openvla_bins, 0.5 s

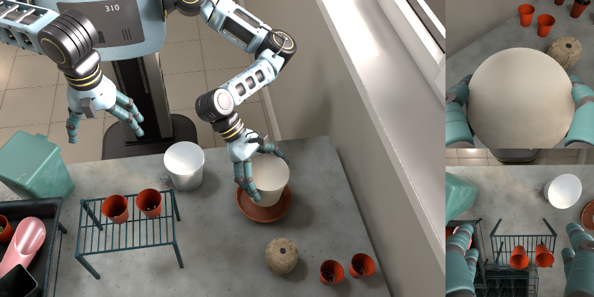R -237 -43 755, 1 58 82, 99 -11 7, 112, tips 19 -66 131, 19 66 131, -19 66 131, -19 -66 131. L 106 70 907, 57 76 32, -61 65 -45, 108, tips 19 65 131, 19 -59 131, -19 -49 132, -19 50 132. Camera 905, -1 -58 -82

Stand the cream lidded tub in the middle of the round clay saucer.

128 128 128 128 128 128 255 128 128 128 128 128 128 128 128 128 128 128 128 127 142 148 128 128 128 211 128 128 128 128 128 128 128 128 128 128 128 128
